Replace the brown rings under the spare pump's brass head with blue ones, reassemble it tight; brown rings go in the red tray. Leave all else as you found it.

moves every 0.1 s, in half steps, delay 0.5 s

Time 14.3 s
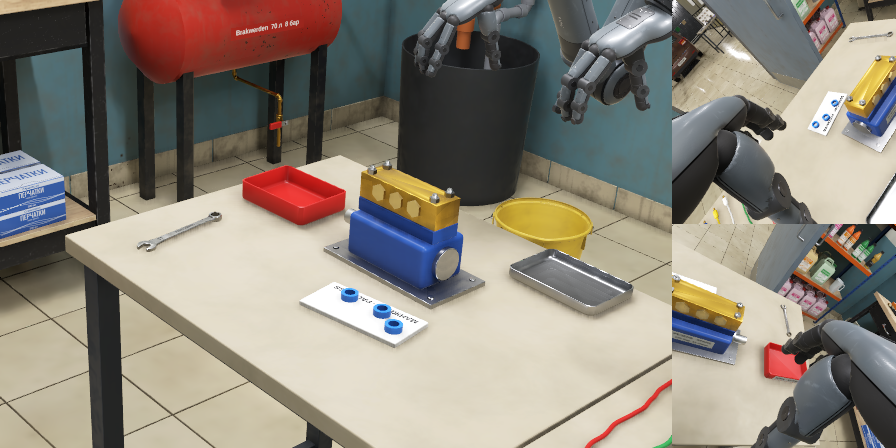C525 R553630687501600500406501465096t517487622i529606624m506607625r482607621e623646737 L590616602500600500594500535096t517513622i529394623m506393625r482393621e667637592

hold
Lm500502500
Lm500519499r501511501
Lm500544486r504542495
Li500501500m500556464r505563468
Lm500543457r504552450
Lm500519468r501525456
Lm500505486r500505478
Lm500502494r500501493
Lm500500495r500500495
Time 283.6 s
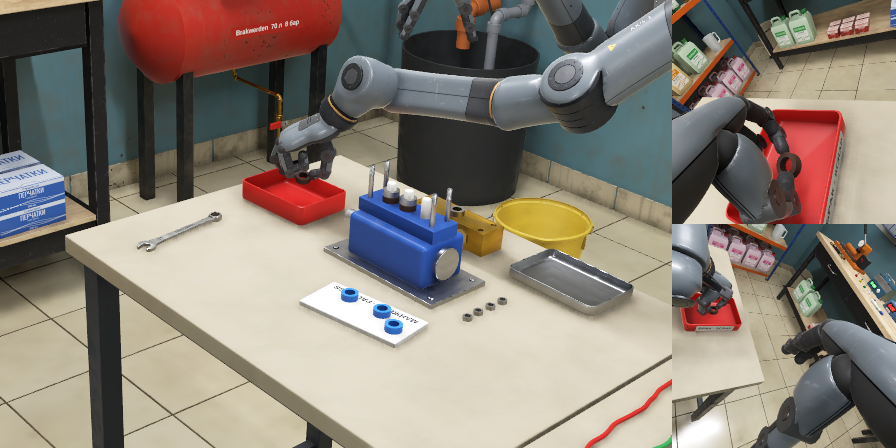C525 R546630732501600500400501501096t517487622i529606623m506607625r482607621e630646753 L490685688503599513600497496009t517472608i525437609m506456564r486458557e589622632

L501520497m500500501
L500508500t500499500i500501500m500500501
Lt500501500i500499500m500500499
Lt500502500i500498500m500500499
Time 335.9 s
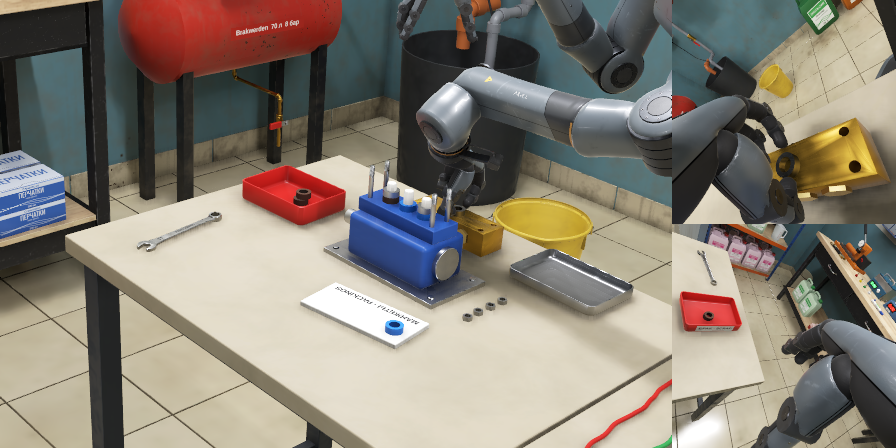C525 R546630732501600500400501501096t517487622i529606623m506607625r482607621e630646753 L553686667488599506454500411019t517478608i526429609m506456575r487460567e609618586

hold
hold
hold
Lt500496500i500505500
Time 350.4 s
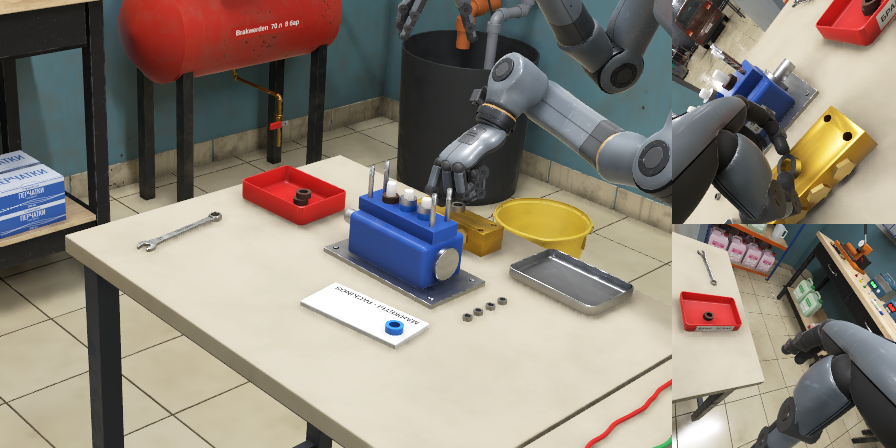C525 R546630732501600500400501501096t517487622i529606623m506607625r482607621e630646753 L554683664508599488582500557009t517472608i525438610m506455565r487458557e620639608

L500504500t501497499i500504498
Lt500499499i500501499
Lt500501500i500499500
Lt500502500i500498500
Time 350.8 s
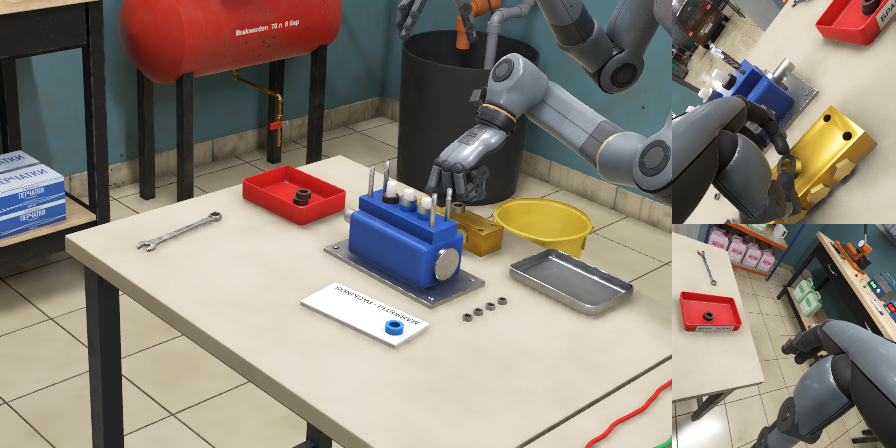C525 R546630732501600500400501501096t517487622i529606623m506607625r482607621e630646753 L554683664508599488582500557009t517472608i525438610m506455565r487458557e620639608

Lt500503500i500498500
Lt500506501i501493500m500501504r500501503
Lt500504500i501493500m500501507r500501505
Lm500501507r500501505
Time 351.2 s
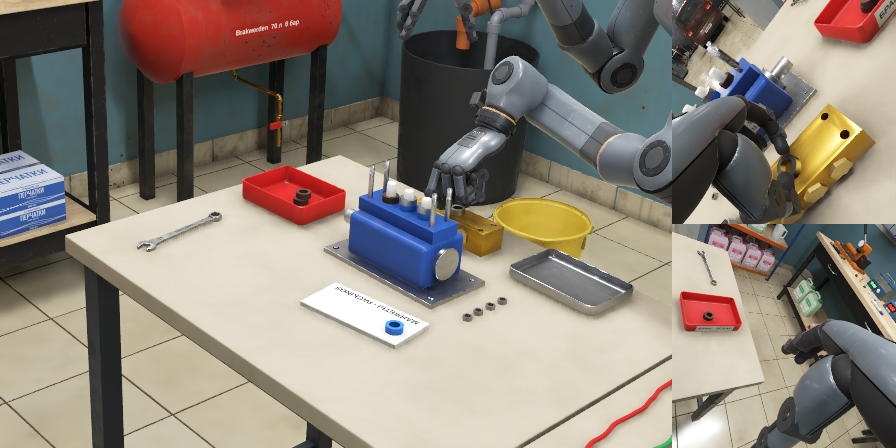C525 R546630732501600500400501501096t517487622i529606623m506607625r482607621e630646753 L554684664508599488582500557010t517472608i525438609m506455565r487458557e620639608

Lm500500506r500501505
Lr500501504
Lr500501503
Lm500500501r500500502
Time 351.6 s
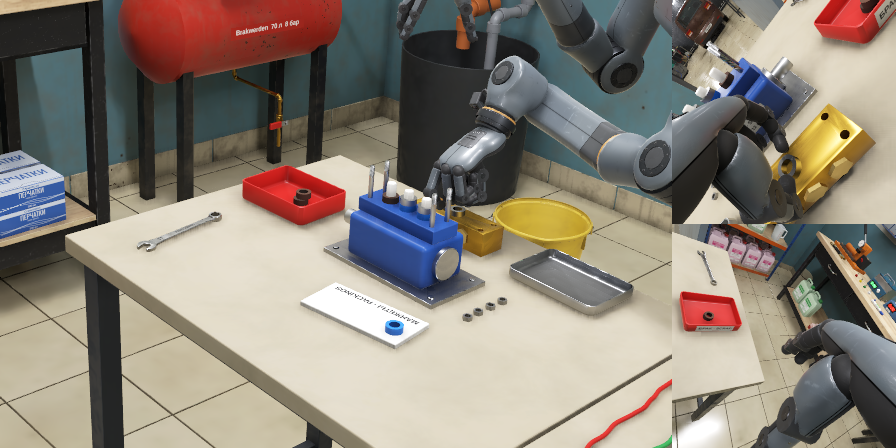C525 R546630732501600500400501501096t517487622i529606623m506607625r482607621e630646753 L554684664508599488582500557016t517477608i526433610m506456567r487458559e620639608

Lm500500501
hold
hold
L494476494
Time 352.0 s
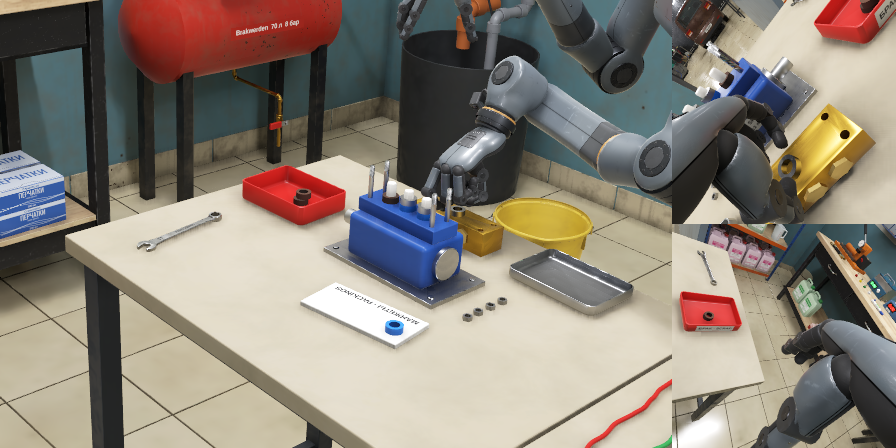C525 R546630732501600500400501501096t517487622i529606623m506607625r482607621e630646753 L554684664508599488582500557019t517478608i526429610m506456574r487460565e620639608

L485448486
L465430470
L449422454e468476477
L438416448e462470476
L436418445e464468480
L431434439e466468478
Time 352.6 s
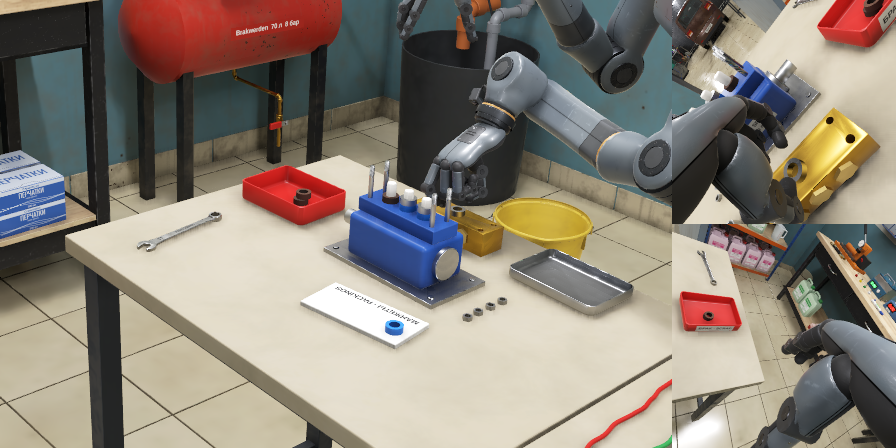C525 R546630732501600500400501501096t517487622i529606623m506607625r482607621e630646753 L553681664507599488582501557019t517478608i526429610m506456575r487460566e620639608

L426458435e470470478
L435488443
L453514456
L475526478
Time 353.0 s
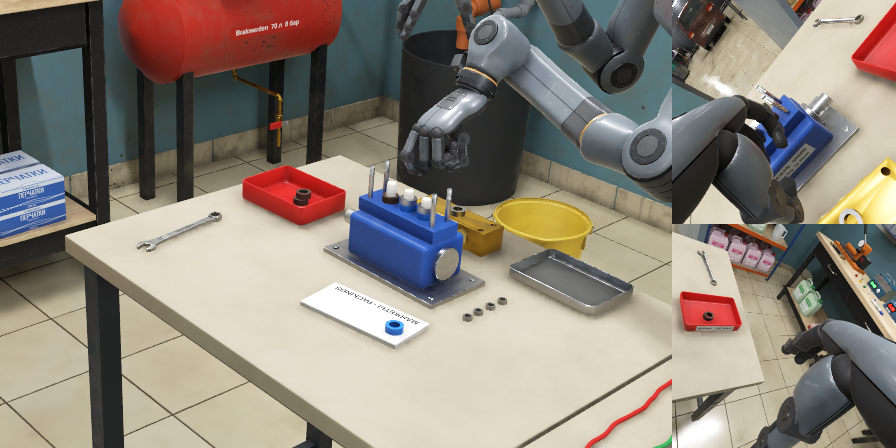C525 R546630732501600500400501501096t517487622i529606623m506607625r482607621e630646753 L542663654508599489582500557019t517478608i526429610m506456575r487460566e614635603

L493524492
L503516501
L501506502
hold
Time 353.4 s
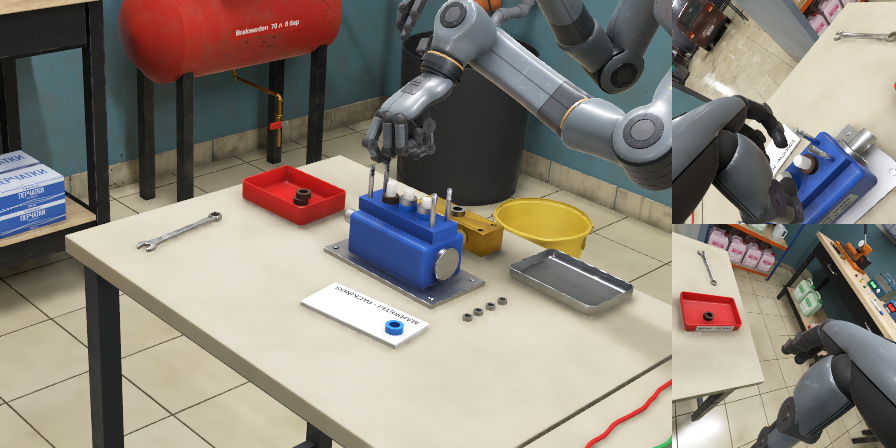C525 R546630732501600500400501501096t517487622i529606623m506607625r482607621e630646753 L529656642508599489582500557019t517478608i526429610m506456575r487460566e608629599

hold
L500516500
L501532502
L501538502
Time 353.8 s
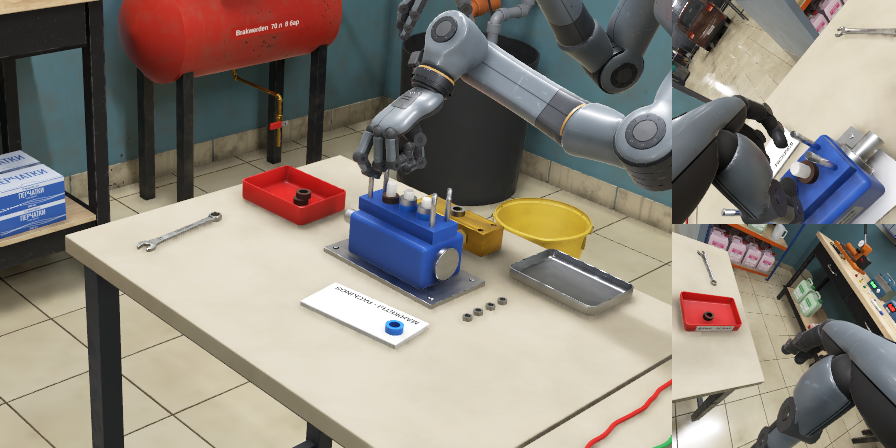C525 R546630732501600500400501501096t517487622i529606623m506607625r482607621e630646753 L526661640508599488582500557019t517478608i526429610m506456575r487460566e609629598

L500536500
L502526499
L500514500
hold
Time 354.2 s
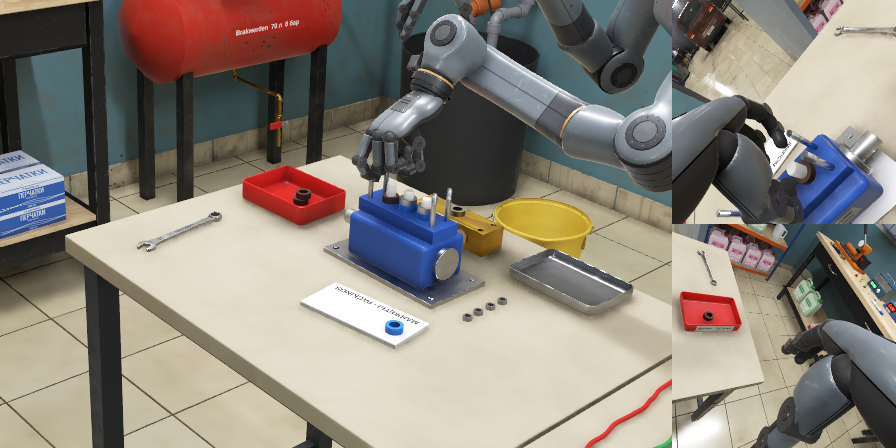C525 R546630732501600500400501501096t517487622i529606623m506607625r482607621e630646753 L525663640508599488582500557019t517478608i526429610m506456575r487460566e609629599

hold
L501504502t500497500i500504500
Lt500495500i499506500
hold
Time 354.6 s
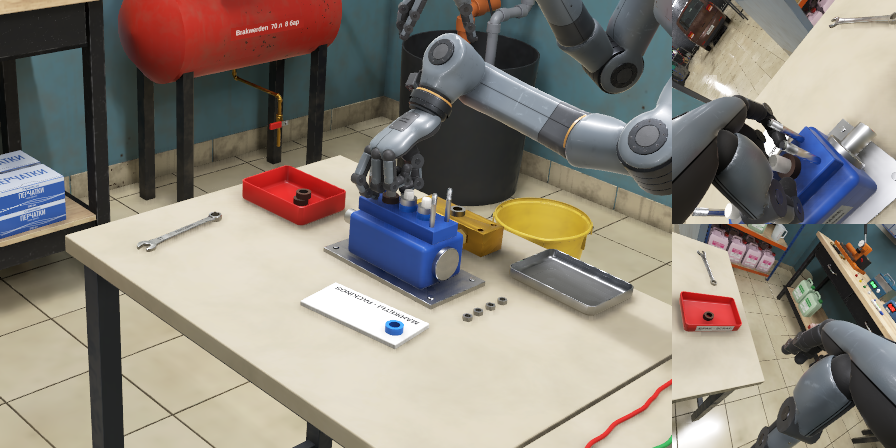C525 R546630732501600500400501501096t517487622i529606623m506607625r482607621e630646753 L525670639508599488582501557019t517478608i526429610m506456574r487460566e610630599

Li499506499
Li499506499
Lt500503500i499506500
Lt500501499i500501499
Lt501498498i500502498m500500499r500500499
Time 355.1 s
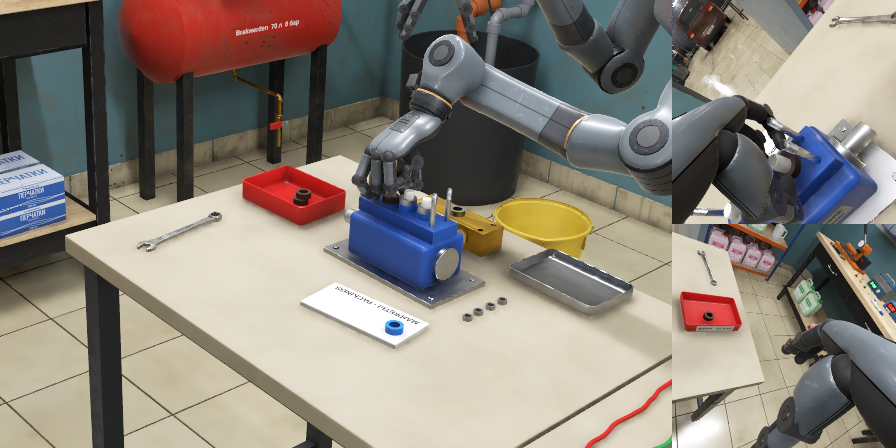C525 R546630732501600500400501501096t517487622i529606623m506607625r482607621e630646753 L525670639507599488582501557015t517476608i526432610m506456574r487460566e611630599

Lt501496499i500502498m500500497r500500497
Li500503498
Lt500497500i499504499m500500497r500500497
Lm500500497r500500497
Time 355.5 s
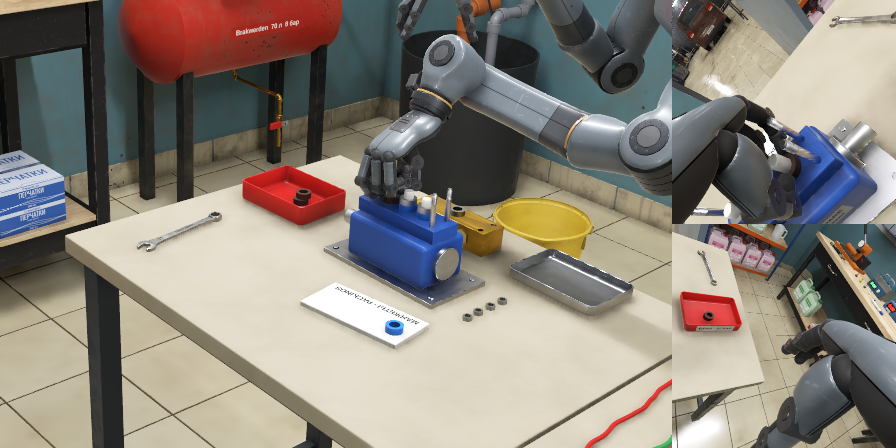C525 R547630732500600500400501501096t517487622i529606623m506607625r482607621e630646753 L525670639507599488582501557011t517475608i525439609m506456574r487460566e611630599

Lm500500497
Lt501498499i500505498m500500497r500500497
L501500502
L501496502m500500497r500500497
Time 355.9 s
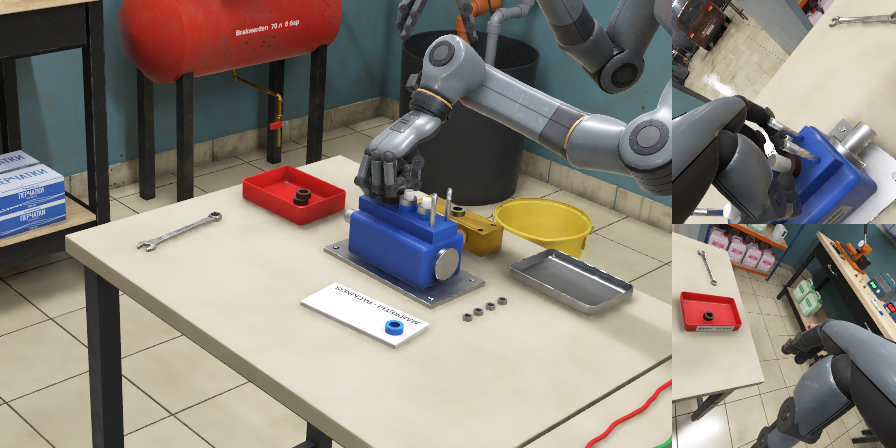C525 R547630732500600500400501501096t517487622i529606623m506607625r482607621e630646753 L525670639507599489582500557010t517473607i525438609m506456572r487460564e611630599

L500490500
L500482500m500500497r500499498
L500476500t500500499i500504498m500500499r500498500e491490494
L500474500i500503499m500500502r500499501
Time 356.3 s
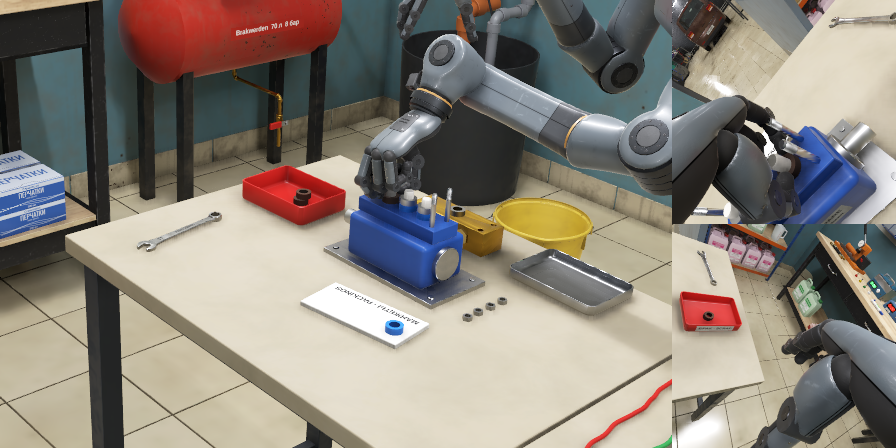C525 R547630732500600500400500501096t517487622i529606623m506607625r482607621e630646753 L525670640507599488582501557009t517473608i525438609m506456568r487460561e611630599

L500472500m500500503r500500502
L500470500m500500503r500500502
L496458505
L489448516500502500500
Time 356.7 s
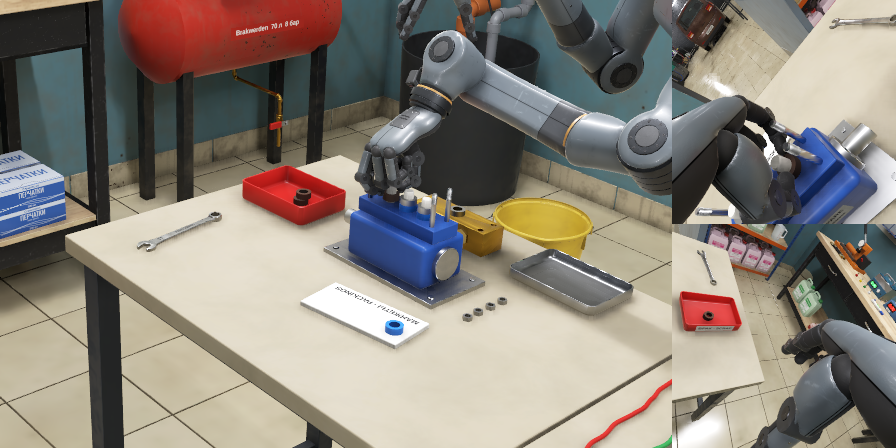C525 R546630732501600500400501501096t517487622i529606623m506607625r482607621e630646753 L525668640508599488582500557009t517473608i525438609m506456565r487459558e610630599

L463462548504508502500
L441490576507514503500
L431526584507516503500
L435556581507514503500e462492553
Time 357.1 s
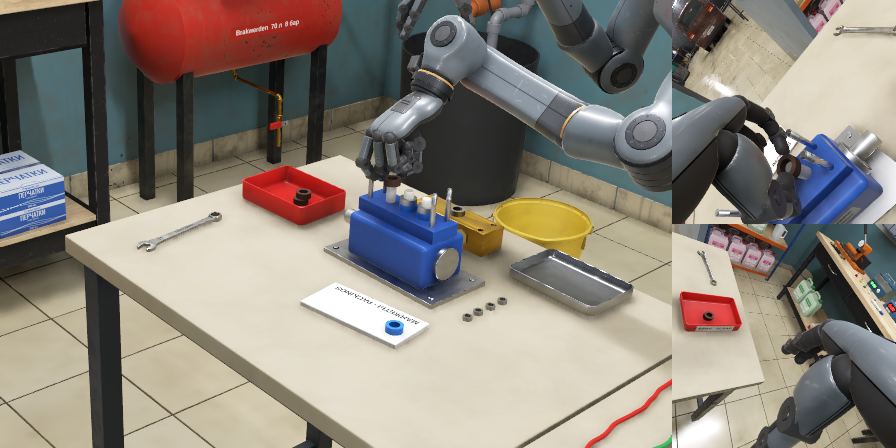C525 R546630732501600500400501501096t517487622i529606623m506607625r482607621e630646753 L525662640508599488582500557010t517473608i525438609m506456567r487459560e609629598

L441570576508514505500t500498499i500504498
L441574573509514506500m500500499r500500499
L442574575508514505500m500500498
L444574574508512505500t501497499i500505498m500500497r500500498
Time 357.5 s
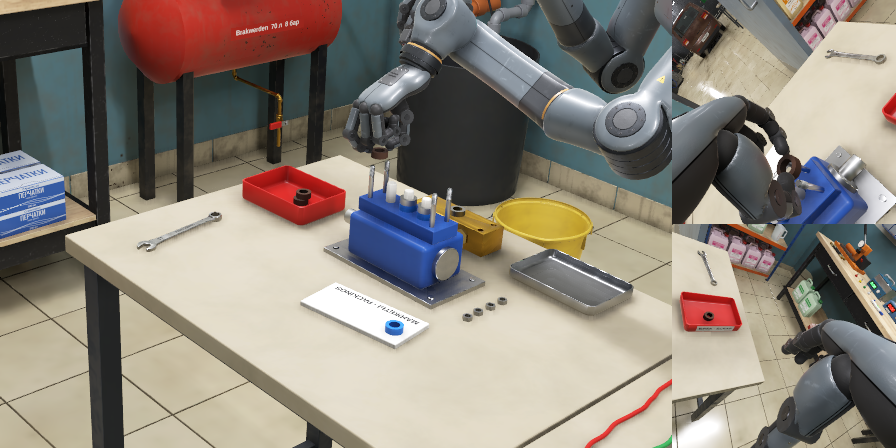C525 R547630732500600500400500501096t517487622i529606623m506607625r482607621e630646753 L518655649506599491585500552010t517473608i525438609m506456568r487458560e601626605

L451564562506510506500r500499498
L462552549505510504500m500499498r500499498
L473536533505508504500t500497498
L485522518
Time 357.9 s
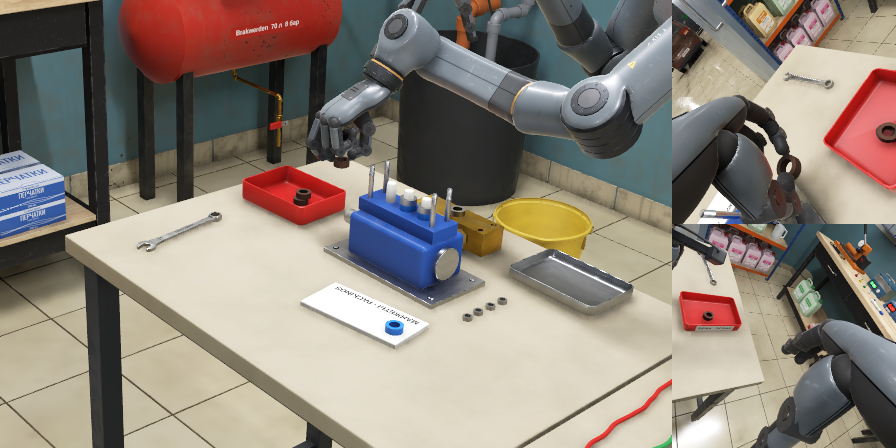C525 R546630732501600500400501501096t517487622i529606623m506607625r482607621e630646753 L504668666503600495590499543010t517473608i525438609m506456568r487458560e593625618

L494510509
Lt501498498i500504498
Lt501500499i500503499m500500501
Lt500500499m500501502r500501502
